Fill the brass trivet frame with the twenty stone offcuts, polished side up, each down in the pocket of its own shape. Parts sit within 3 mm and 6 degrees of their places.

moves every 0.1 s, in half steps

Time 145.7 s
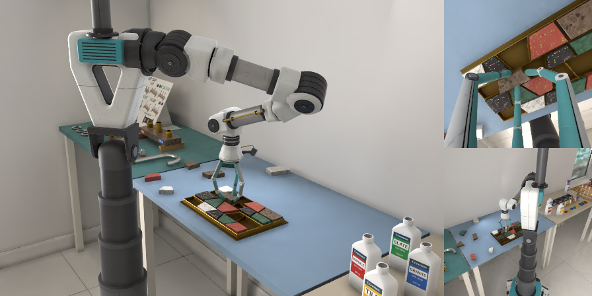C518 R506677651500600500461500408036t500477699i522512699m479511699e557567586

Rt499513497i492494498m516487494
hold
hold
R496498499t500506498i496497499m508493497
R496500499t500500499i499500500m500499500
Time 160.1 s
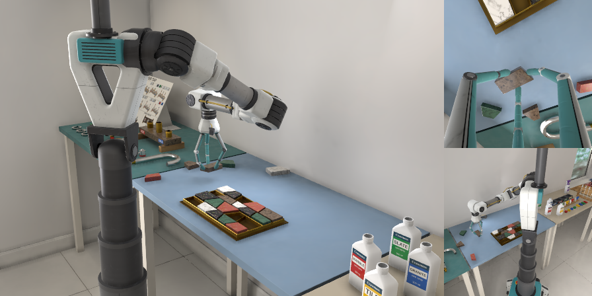C518 R485670709500600501404500527043t500473699i525514699m476514699e537594633

R471496329498380501500i486493496m516488495
R470498325498378501500
R470500327498378499500
R470502334498384499500
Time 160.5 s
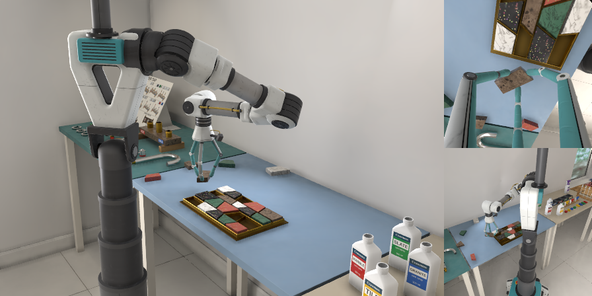C518 R481669684500600501406501466043t500473699i524515699m476514699e547588618

R477502378498414501500
R485502427498448501500
R493500469498476501500
R494502481498486501500
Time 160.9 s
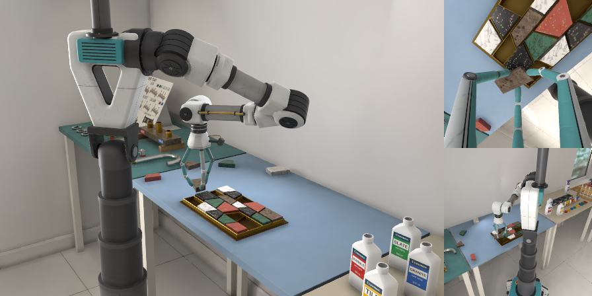C518 R477670664500600500433500426043t500473699i524515699m476514699e550585610

R497500482498488501500
R494500481500488500500
R493498483500486500500e500506477
R489500484502486499500e488532460
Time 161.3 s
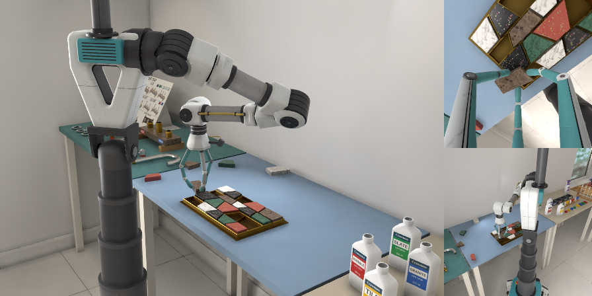C518 R477671661500600500439500421043t500473699i524515699m476514699e550585608

R493500483500488500500e478552438
R488500487502486499500e459578423
R482496495504484501500i487494496e429608408
R485498490504484499500e398628388
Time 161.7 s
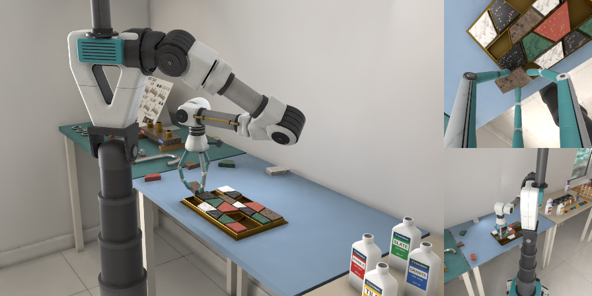C518 R475671659499600501446500416043t500473699i524515699m476514699e543597598

R502500477499490498500e382622374
R508502471499492496500e383596386
R508502471499492496500e393574406
R503502474499488496500t499511498i489493497e405556426
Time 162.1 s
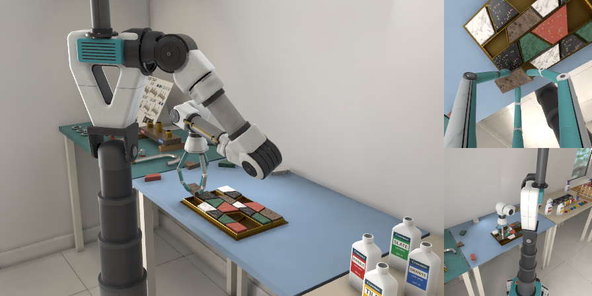C518 R476671655499600501452500413042t500473699i523515698m475514699e523616580

R498508473499486498500e425536436
R496510472499484498500e451518446
R496512478499488498500t499512497m518488494e477504463
R497508488e492498479
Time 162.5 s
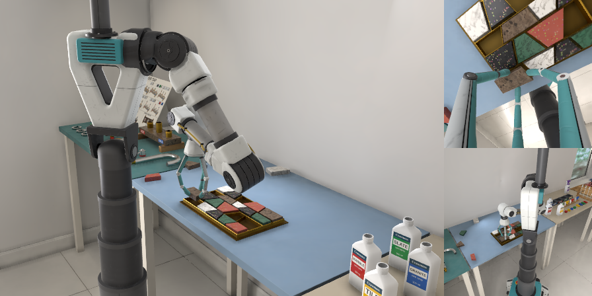C518 R476673651500600500459500409043t500473699i524515698m476514699e512621571

Re502496491
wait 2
R498498501
hold
R498498501500498500500
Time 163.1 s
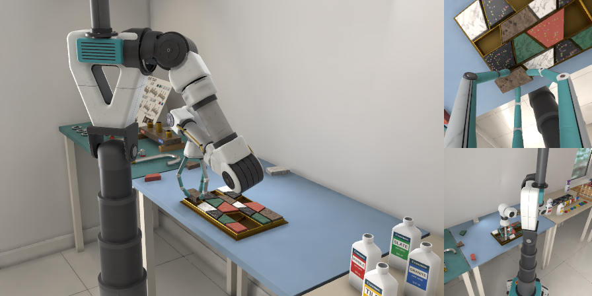C518 R476674650500600500460500408043t500473699i524515698m476514699e512621570

R499502498502494499500
R499504496502492499500
R501508496
R499506498
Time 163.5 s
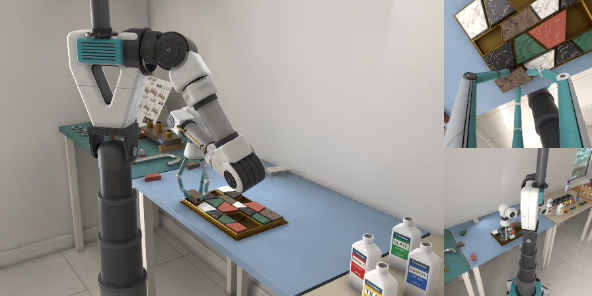C518 R476675650501600500463501407043t500473699i524515698m476514699e513620570

R498508501
R498506501
R498508501
R498506499
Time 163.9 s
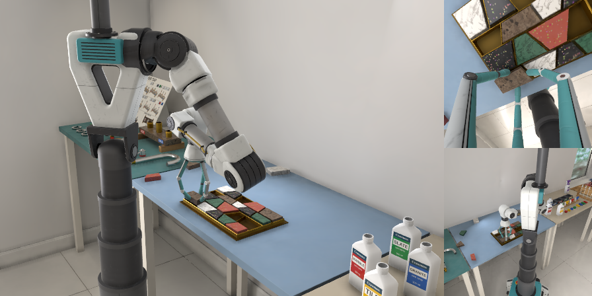C518 R476677650501600500463501407043t500473699i524515698m476514699e514620569

R498504499
hold
hold
Rt499511497i489495497m516489494
R498500501t500505499i495497499m508495498
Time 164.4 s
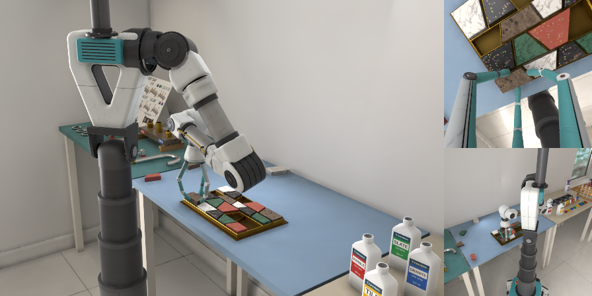C518 R476678650501600500463501407043t500473699i524515698m475514699e514620569

Rt500499500i501500500m500500501
Ri501500500m499500500
Rt500498500i501501500m499500500
Rt500498500i502501500m499500499
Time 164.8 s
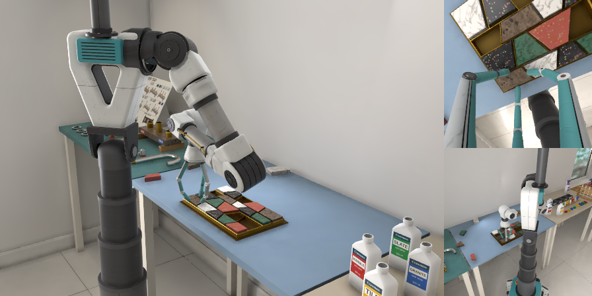C518 R476678650501600500463501407046t500471699i525515699m474514700e514620569

R498494499t500497500i503502500m497502500
R498488499t500491500i509504500m492505500
R496478501t500491500
R492472507500506500500i505502501m495503500e490510509
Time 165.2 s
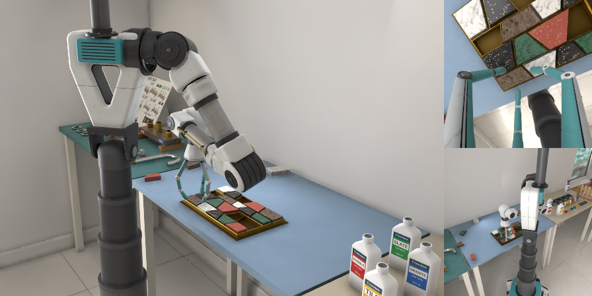C518 R476676650501600501463501407064t500461699i533519699m467519700e514620569

R483468520500516500500i502501501e471526523
R460472547500540500500m499501500e430554552
R436478575500564500500e429560594
R413486602500586500500e462544640
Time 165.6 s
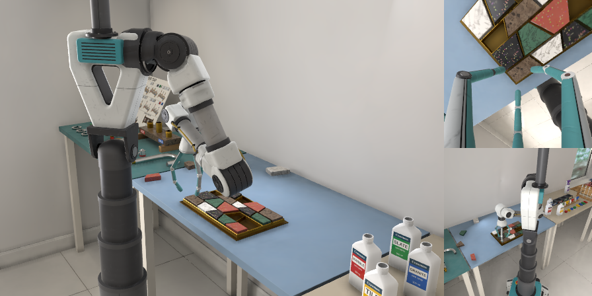C518 R469672659500600501441501419067t500460699i535520700m465520699e505627577

R401492618498600501500e496520670
R399496625500606500500e500504679
R397498626501610502500e480498668
R397498624501610502500e455498653
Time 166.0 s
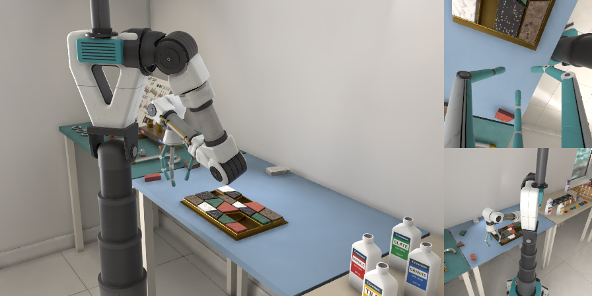C518 R452671680501600500405501468067t500460699i535520700m465520699e502630607

R397498624501610502500e429498635
R397500624501610502500e403500618
R397502624502608501500e379502598
R401506617502602501500
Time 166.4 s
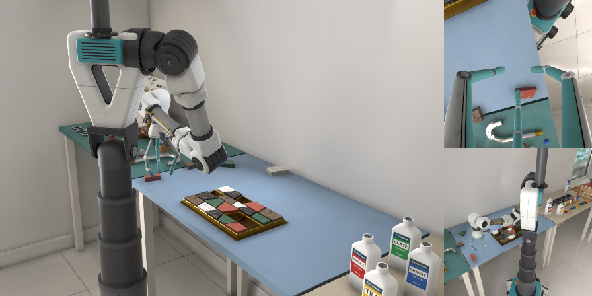C518 R437672699500600499403501523067t500460699i535520700m465520699e487630630

R409510604502592501500
R435512575502568499500
R460514547502544499500
R481512522
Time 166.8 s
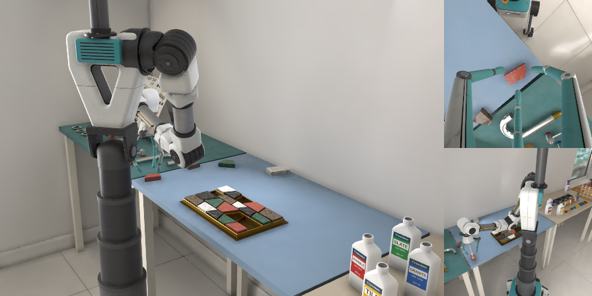C518 R425674714500600499422501563067t500460699i535520700m465520699e468629639

R493508506502508501500
R498504501
hold
hold
hold
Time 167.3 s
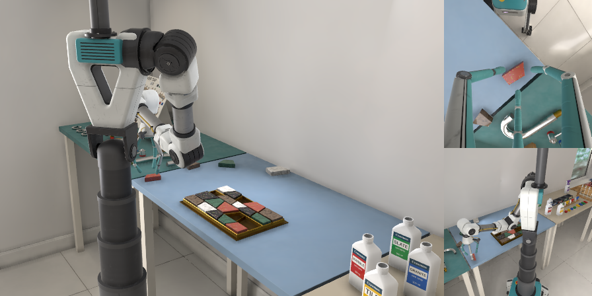C518 R424675715500600500425500566067t500460699i535520700m465520699e467629639

R497506497t500504501i496497500m504498500
R499516496502496499500
R498526494t500505500i496498500m504498500
R499530496500494500500t500506500i495498500m504497500
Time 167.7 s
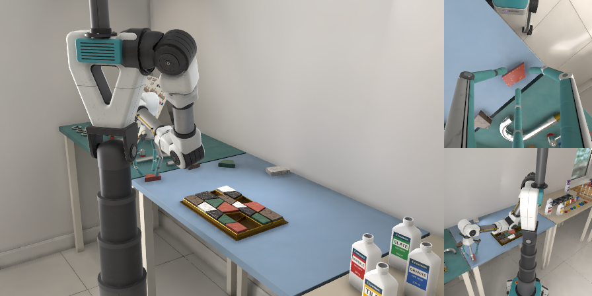C518 R424678714500600500424500565057t500466700i530517700m469518700e468629638

R497526497i495498500m504497500
R498520499t500505500i495497500m504497500
Rt500506500i496497500m505498500
Rt500506500i496497500m505498500
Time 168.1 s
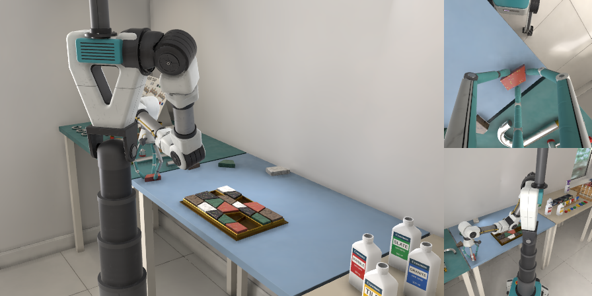C518 R424682714500600500423500563042t500473700i524514700m475514700e469630637

Rt500505500i495497500m505498500
Rt500501500i495497500m504497500
R498498499i500500499m500499500
Rt500506498i494497498m506496498
